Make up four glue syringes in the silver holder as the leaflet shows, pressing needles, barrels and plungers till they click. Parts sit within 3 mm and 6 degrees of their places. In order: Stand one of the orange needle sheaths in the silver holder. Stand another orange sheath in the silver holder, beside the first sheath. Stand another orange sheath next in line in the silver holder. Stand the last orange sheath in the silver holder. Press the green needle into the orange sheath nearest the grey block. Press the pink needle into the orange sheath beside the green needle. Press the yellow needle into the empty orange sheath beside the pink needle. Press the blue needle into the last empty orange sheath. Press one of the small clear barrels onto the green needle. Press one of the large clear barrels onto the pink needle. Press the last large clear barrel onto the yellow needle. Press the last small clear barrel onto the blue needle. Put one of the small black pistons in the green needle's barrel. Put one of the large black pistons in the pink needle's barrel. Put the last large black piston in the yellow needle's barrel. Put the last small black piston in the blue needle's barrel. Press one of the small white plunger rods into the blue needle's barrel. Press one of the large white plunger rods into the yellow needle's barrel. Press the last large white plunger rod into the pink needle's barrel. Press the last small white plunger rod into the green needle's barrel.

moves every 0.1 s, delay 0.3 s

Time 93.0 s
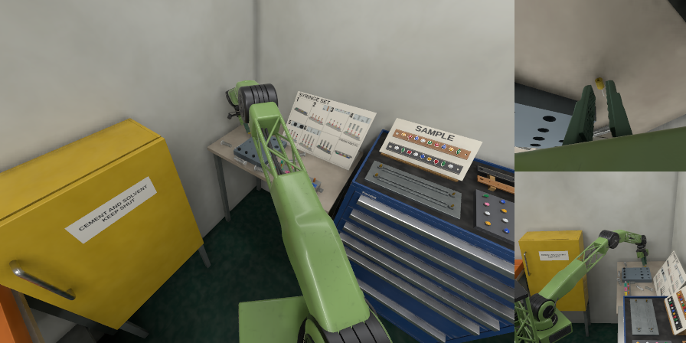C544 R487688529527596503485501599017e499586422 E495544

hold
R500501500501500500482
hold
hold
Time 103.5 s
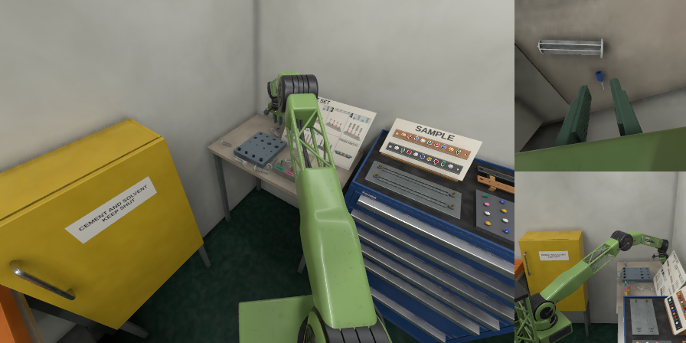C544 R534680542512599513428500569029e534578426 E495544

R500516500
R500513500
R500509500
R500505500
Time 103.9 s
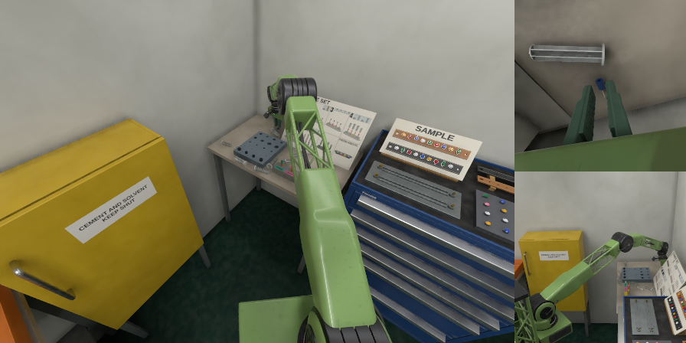C544 R534688542512599512428500569017e533582427 E495544

R500502500
R500500500500501500483
hold
R500501500500500500500
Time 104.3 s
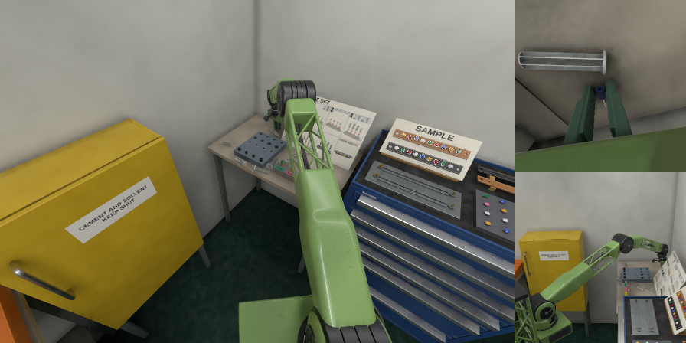C544 R534690542512599512428500569017e533583427 E495544

hold
hold
hold
R500496500
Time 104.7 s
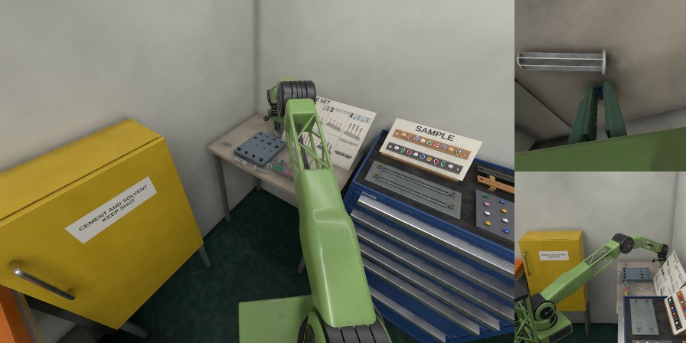C544 R534690542512599512428500569010e533583427 E495544

R500491498
R497484492497497498500
R493481483493493496500
R490481468488487493500
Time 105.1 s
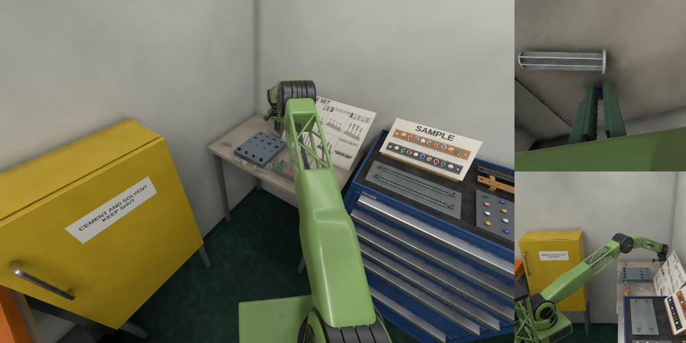C544 R534688541512599512428500569010e533582427 E495544

R490481455484482491500
R493484447482480490500
R499485444480480489500
R505486443480479488500
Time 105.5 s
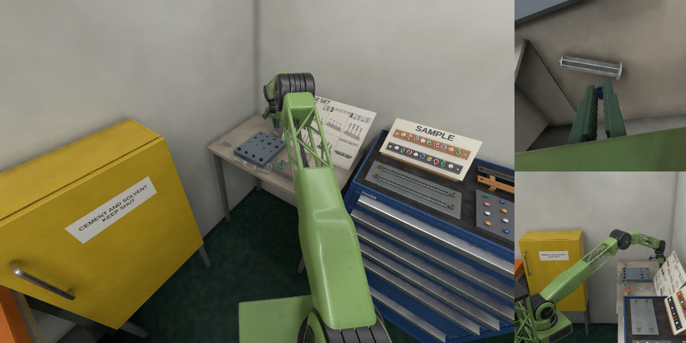C544 R530680526521598498416519550010e529573423 E495544

R508487444480479488500
R511487444480480488500
R512487445480480489500
R513487445480479489500
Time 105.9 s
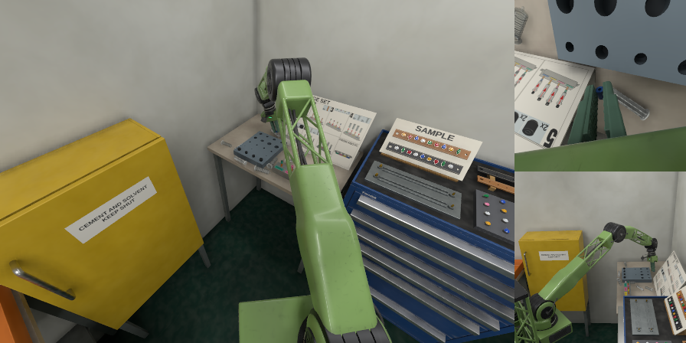C544 R532675505538591483411541519010e522560417 E495544

R515487445480479488500
R515488446480479488500
R515488446480480488500
R516488446480480488500
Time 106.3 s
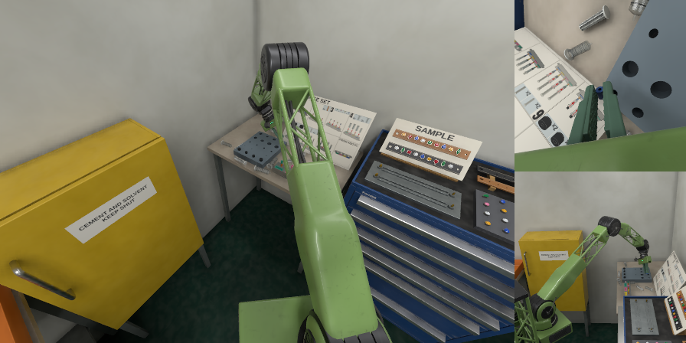C544 R538669479561575474421555474010e517549409 E495544

R515488447480479489500
R516488448480479489500
R516488448481480489500
R516489449481480489500
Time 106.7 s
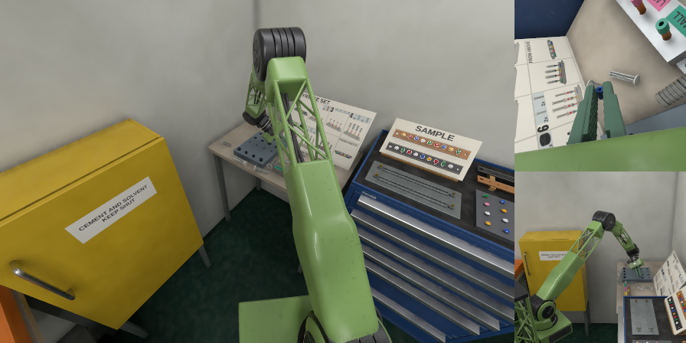C544 R545664456579556477444553437010e512539402 E495544

R517489449481480489500
R518490450481480489500
R518491451481480489500
R521492453481480489500
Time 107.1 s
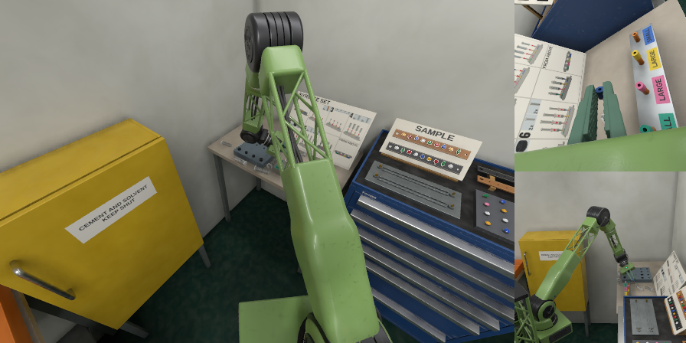C544 R551660437591540488470541414010e507531395 E495544

R525495458482480489500
R531501473483482490500
R533507491485484491500
R525511502490489494500
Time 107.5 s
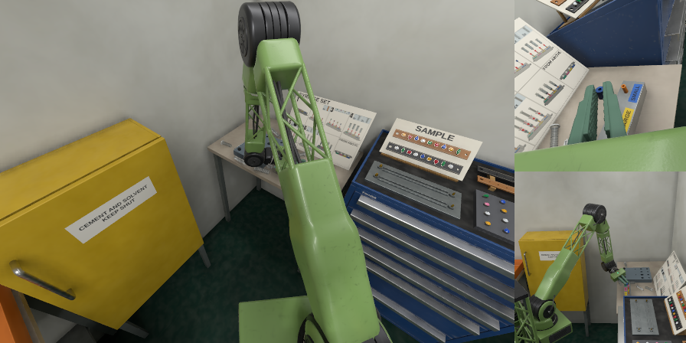C544 R562656416597523511508514401010e505528391 E495544

R513511504495494497500
R504508503
R501505501499499500500
R500502500
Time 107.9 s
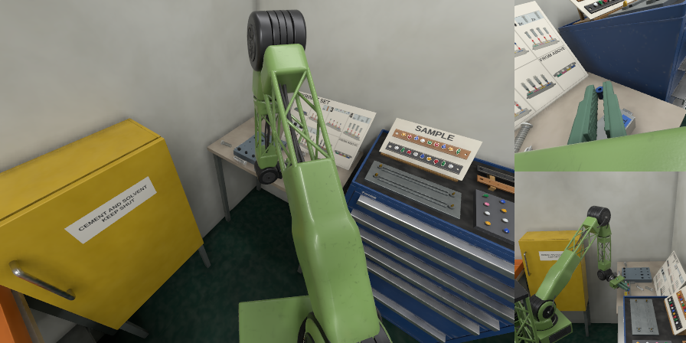C544 R571661416596517521521500402010e511533397 E495544

hold
R500501500
hold
hold
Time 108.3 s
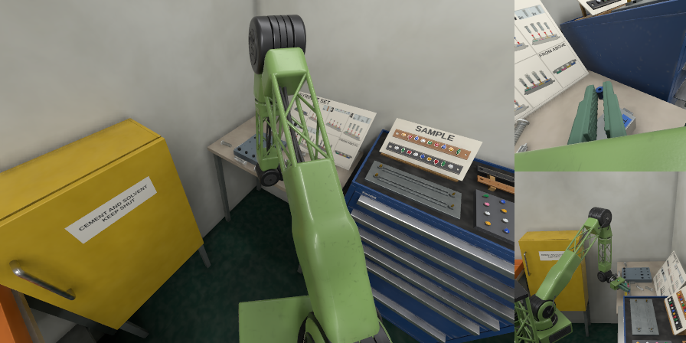C544 R571661416596518522522500402010e511535398 E495544

hold
R500504500
R500508500
R500511500
R500510500
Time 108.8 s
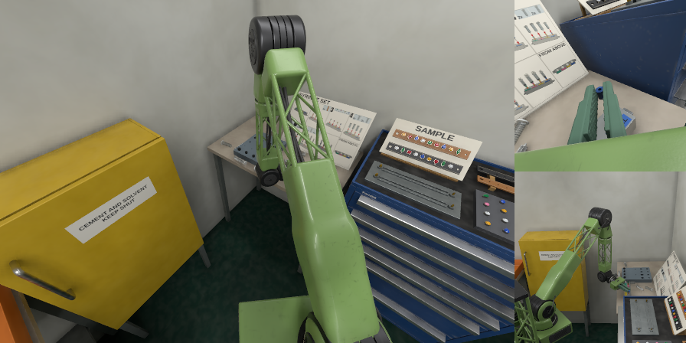C544 R571662416596518522522500402010e511535399 E495544

R500512500
R500514500
R500513500
R500510500
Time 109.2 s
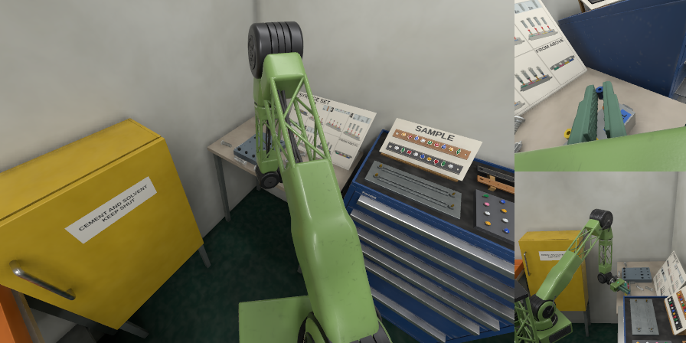C544 R571666416596518522522500402010e510540402 E495544

R500508500
R500506500
R500506500
hold
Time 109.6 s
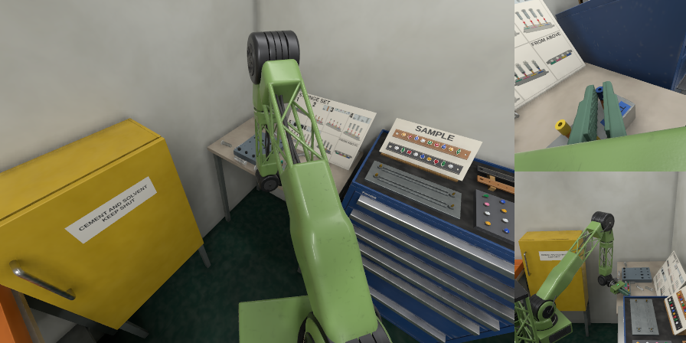C544 R571671416596517522522500402010e509545405 E495544

hold
R501502500
R501500500
R501499500
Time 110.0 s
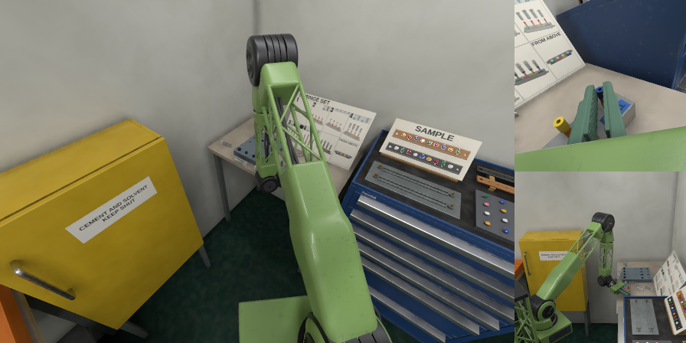C544 R570671417596516522522500402010e509545406 E495544

R500498500
hold
hold
hold
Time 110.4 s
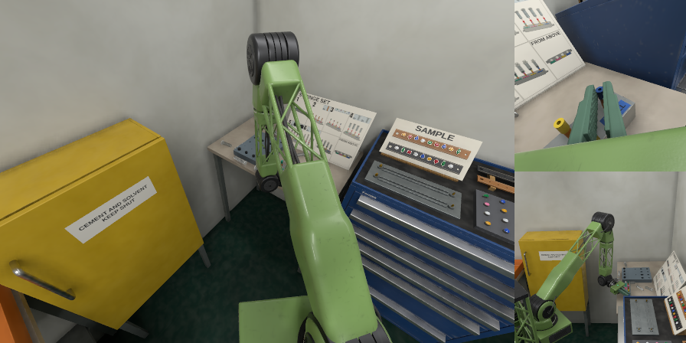C544 R571670416596518522522500402010e509544404 E495544

R500497500
R500494500
R500495499
hold
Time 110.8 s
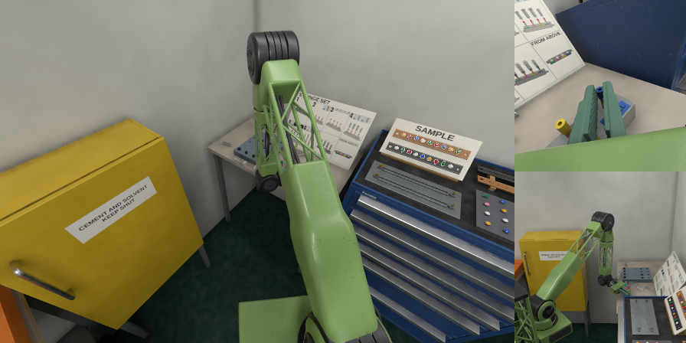C544 R571670416596518522522500402010e509543404 E495544

hold
R500502500
R500505501
R500508501
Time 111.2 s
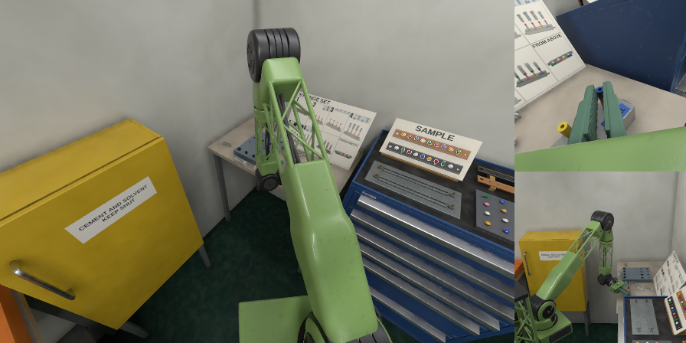C544 R570669416596518522522500402010e509542403 E495544

R500507500
R500506500
R500506500
hold
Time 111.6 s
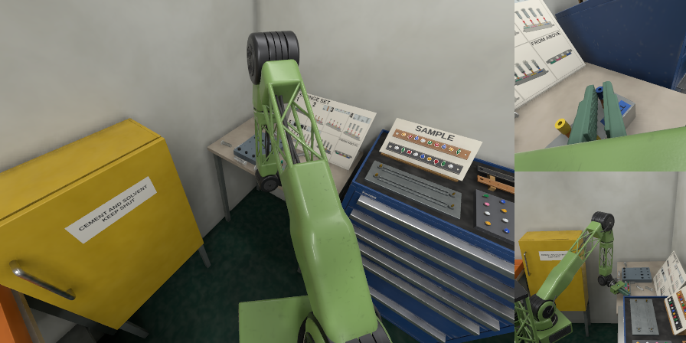C544 R571671416596517522522500402010e509544405 E495544

hold
hold
R501503500
R501500500
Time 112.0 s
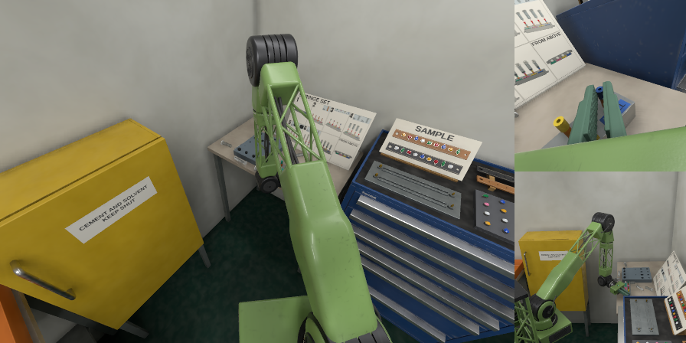C544 R570671416596516522522500402010e509546406 E495544

R501499500
R500498500
hold
hold
hold
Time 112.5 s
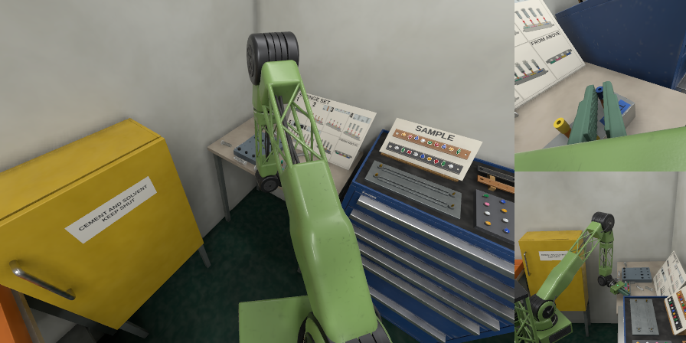C544 R571671416596518522522500402010e509544404 E495544

R500501500
R500502500
R500502500
R500501500500500500510
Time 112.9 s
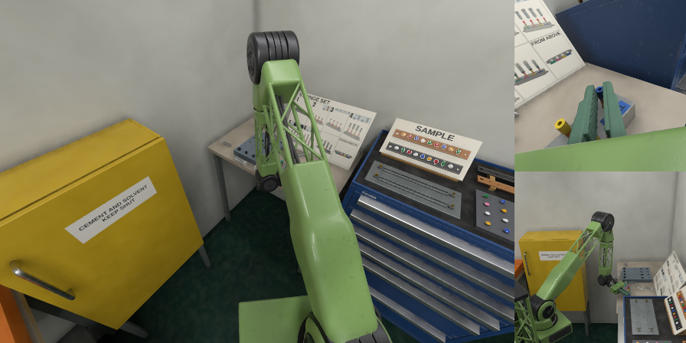C544 R570671416596518522522500402010e509544404 E495544

R500501500500500500509
hold
hold
hold
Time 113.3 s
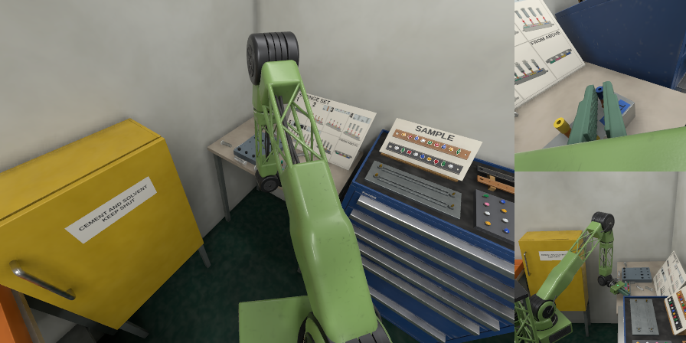C544 R570671416596517522522500402019e509544405 E495544

hold
R499495500
R497490500500500501500
R495484504499500506500
R494483511498501511518
R494486521496501519500
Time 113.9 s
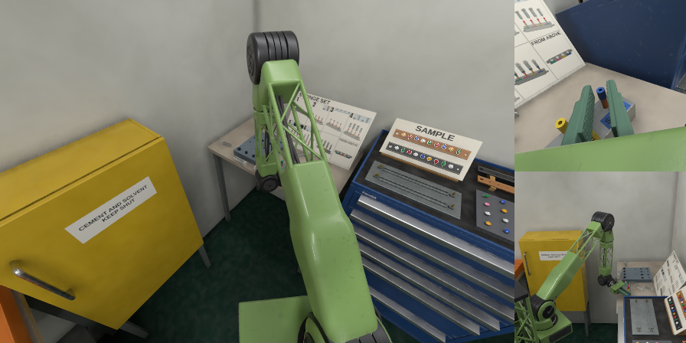C544 R570668416596519522522500402019e509542403 E495544

R493493532494501527500
R493497537494501531500
R492501539494500532500
R491505538494500531500
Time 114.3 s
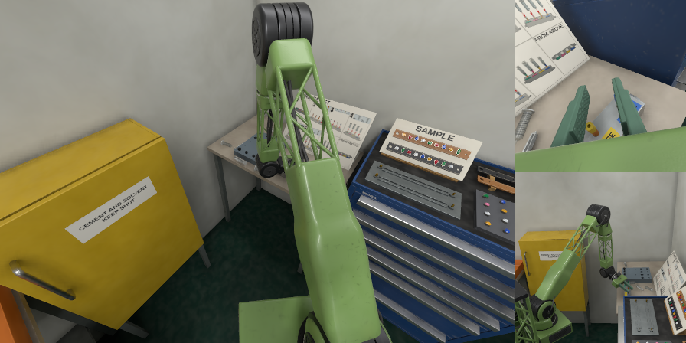C544 R567663427586549518520500402037e516523390 E495544

R492505535495500530500
R492506532496500527500
R494505527496500523500
R494505524496500520500
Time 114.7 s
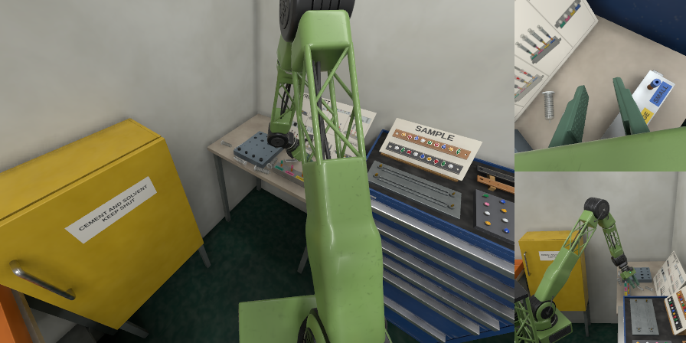C544 R564665440561578512519500402037e531512381 E495544

R494505522497500519500
R495505521497501518500
R496506520497501517500
R495507520497500517500
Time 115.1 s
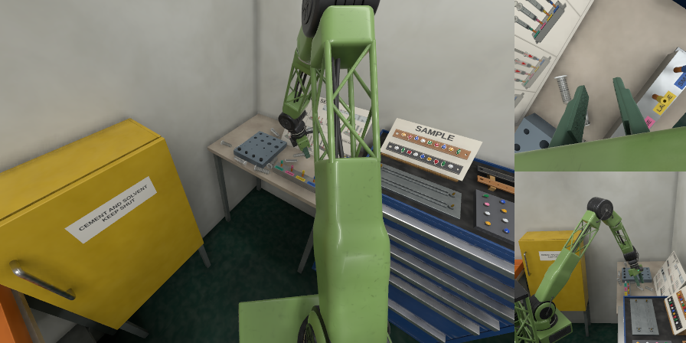C544 R561667451535593507519501402037e541511382 E495544

R495507519496500518500
R494509519496500519500
R494511521496501519500
R493514522496501521500
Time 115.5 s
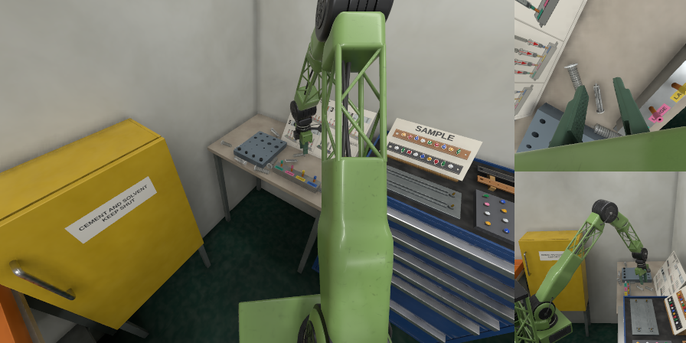C544 R559669461508600502518501402037e549515386 E495544

R493518522495501523500
R495518517496500519500
R496514510498500512500
R497510503
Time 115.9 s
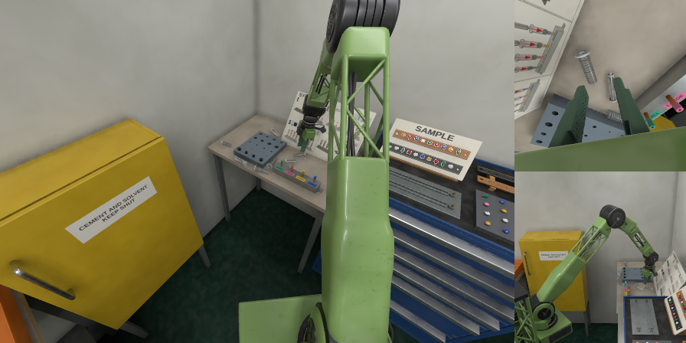C544 R557674469482598497516500401037e559525394 E495544

R499507500
R500504499500500501500
hold
hold
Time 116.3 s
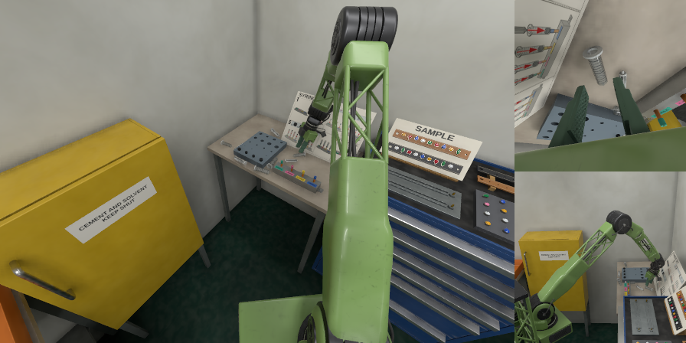C544 R556678472472596495516500401037e563531398 E495544

hold
R499506500500500500492
R499513500
R500518500
R501518500
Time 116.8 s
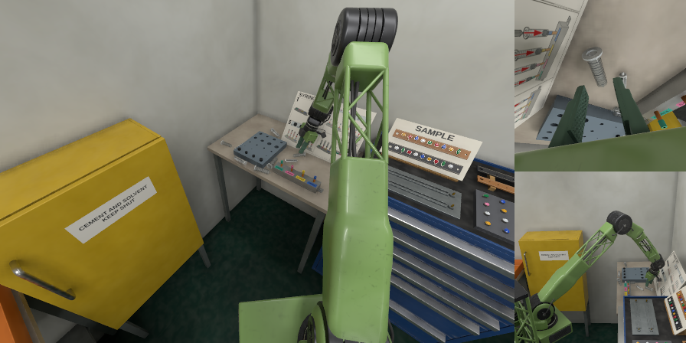C544 R556679472471596495516500401037e563532399 E495544

R500516500
R500513500
R500508500
R500505500
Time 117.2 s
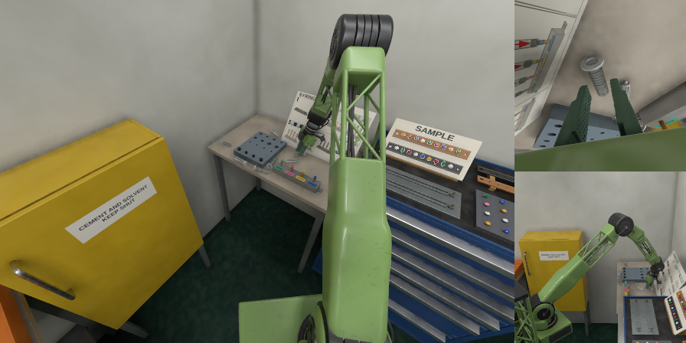C544 R556687471471596495516500401029e564536402 E495544

hold
hold
R500500500500500500470
hold
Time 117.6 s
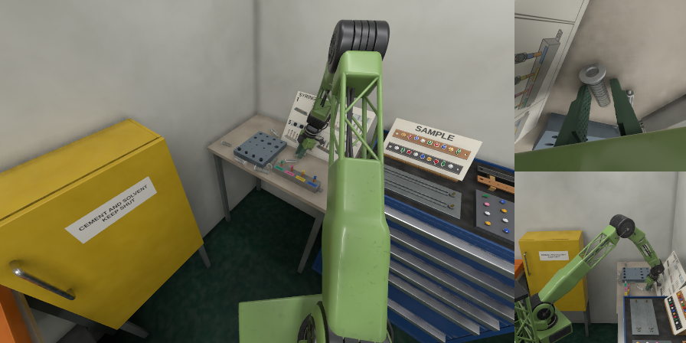C544 R556689471471596495516500401029e564538403 E495544

hold
hold
hold
hold
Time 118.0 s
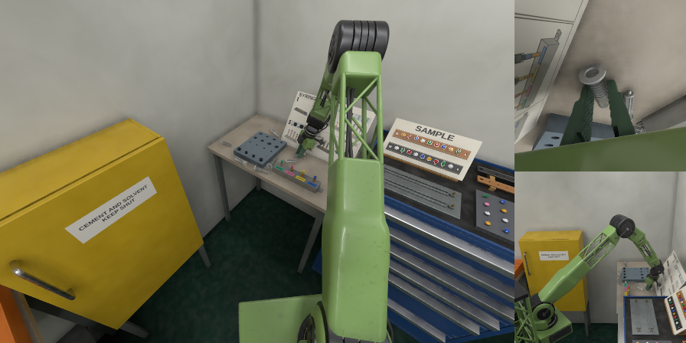C544 R556689471471596495516500401018e564538403 E495544

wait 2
R500495500
R500490500500500499500
R498484498500501495500
R496482494499502491500
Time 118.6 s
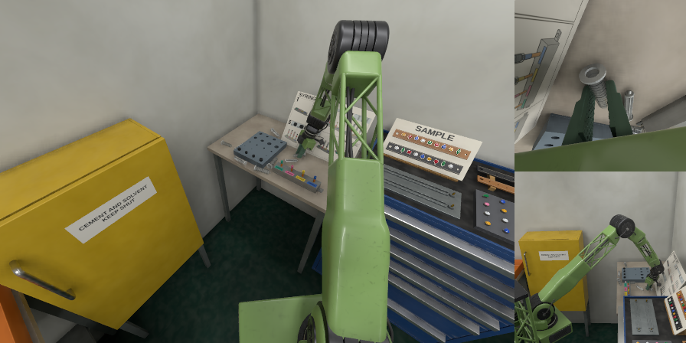C544 R556689471471596495516500401018e564537403 E495544

R493483489499504485500
R492486486498505480500
R489487485498505478500
R490487485498505478500
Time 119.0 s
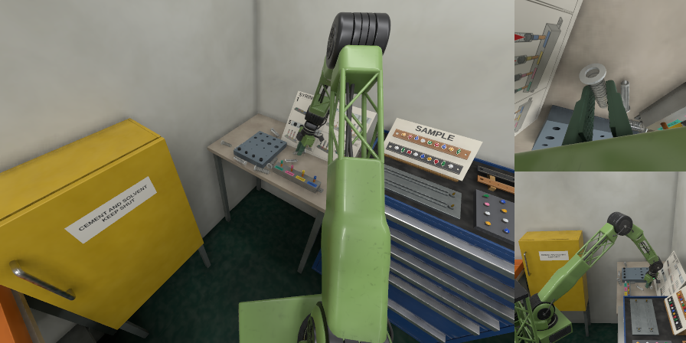C544 R554682469483599495513497401018e557530399 E495544

R490487485498505477500
R490487485498506476500
R489485483498506474500
R488482481498507472500
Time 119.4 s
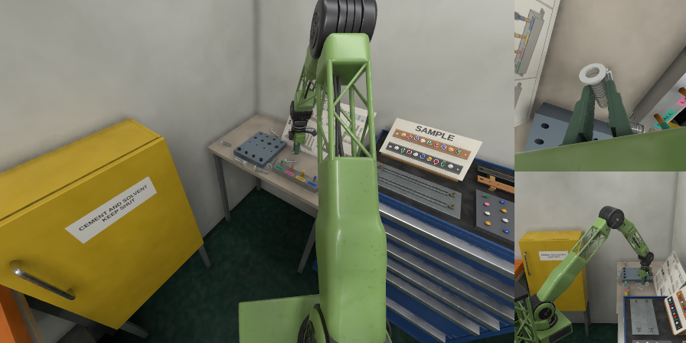C544 R550676463514599493504492400018e542524394 E495544

R487480480498507470500
R486480479498507468500
R485479478498508467500
R485478478498508467500
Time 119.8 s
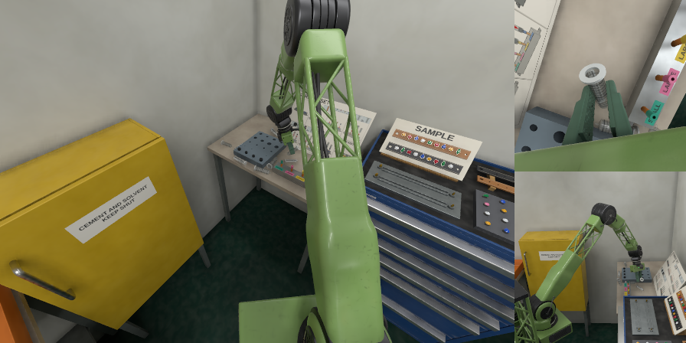C544 R545670456545588488492491401018e524524392 E495544

R486480479497508469500
R486482480497507471500
R488488485498506477500
R492496490499504485500
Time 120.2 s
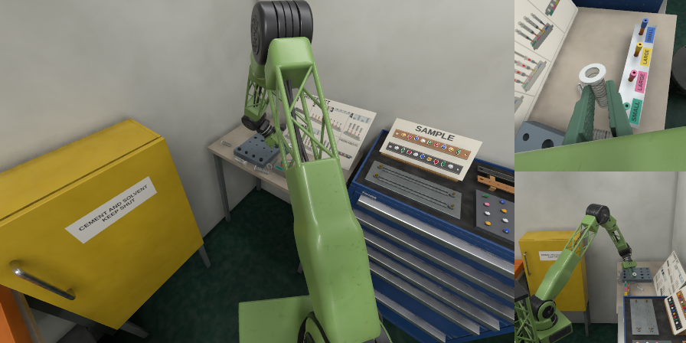C544 R539660446580555478476496403018e507531394 E495544

R498502495499502493500
R500504498
R500504499
hold
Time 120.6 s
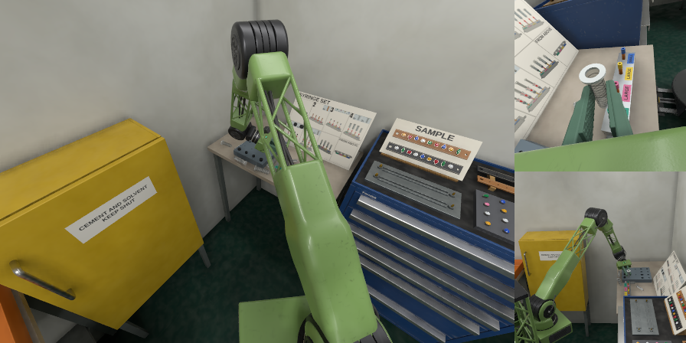C544 R535657442589536473470500404018e499539398 E495544

hold
hold
hold
R500505500
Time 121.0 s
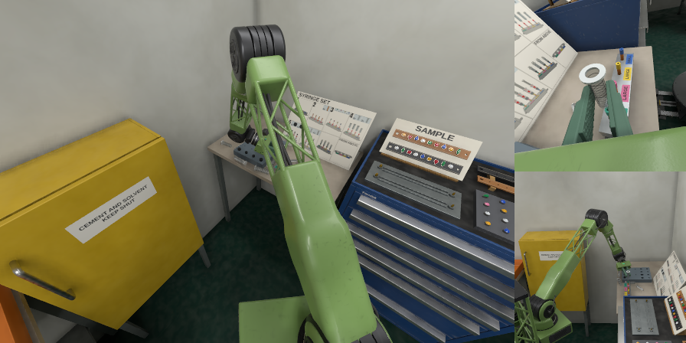C544 R535658441590535472470500405018e499540399 E495544

R500509499
R500511500
R500509500
R500508500
R500508500
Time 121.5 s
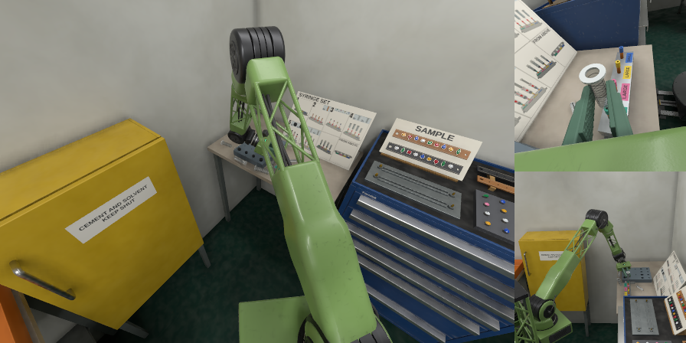C544 R535661441590535472470500405018e498542400 E495544

R501509500499500500500
R501509500
hold
hold
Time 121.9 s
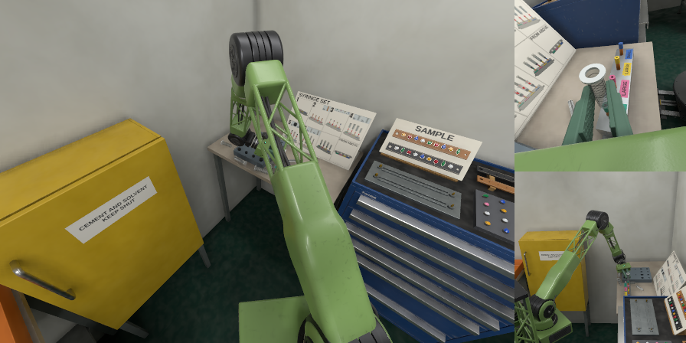C544 R535664441590534472470500405018e498544401 E495544

R500502500
R500499500
R501498500
R501498500
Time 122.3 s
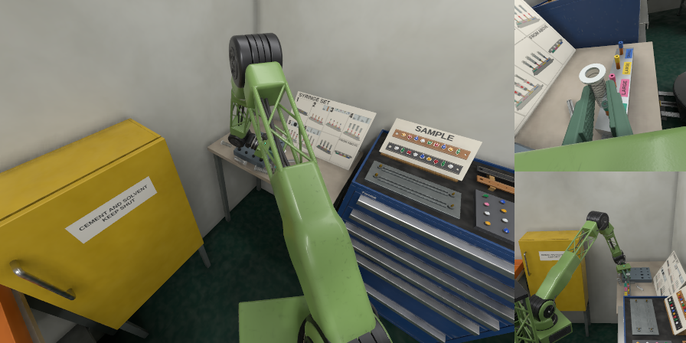C544 R535664441590533472470500405018e498544401 E495544

hold
hold
R500501500
R500502500
